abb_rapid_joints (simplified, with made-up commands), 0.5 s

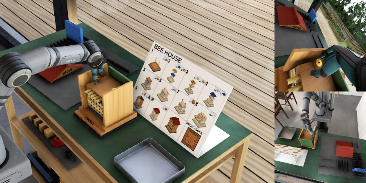R joints 43 30 49 89 2 41 -42, 565 28 172, -1 0 -100, 80 61 0, 34, tips 12 8 104, 13 72 105, 5 38 61. Torso joints 513. Base. Camera -183 -1114 1131, 51 61 -60, 77 -64 1
MoveAbsJ [43.3,30.3,49.2,89.0,1.9,41.2,-42.4], v10, fine, tool0;
g_MoveTo 34.1;
Set_thumb [12.3,7.9,104.3];
Set_index [12.6,71.6,105.4];
Set_middle [5.4,37.7,60.8];
Set_torso [513.4];
Set_base [0.0,0.0,0.0];

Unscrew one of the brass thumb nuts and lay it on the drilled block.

MoveAbsJ [23.3,16.4,28.2,99.5,-12.0,29.8,5.4], v200, fine, tool0;
g_MoveTo 29.4;
Set_thumb [13.2,10.6,104.5];
Set_index [12.6,68.6,105.4];
Set_middle [5.4,36.7,62.6];
Set_base [0.1,0.0,0.0];
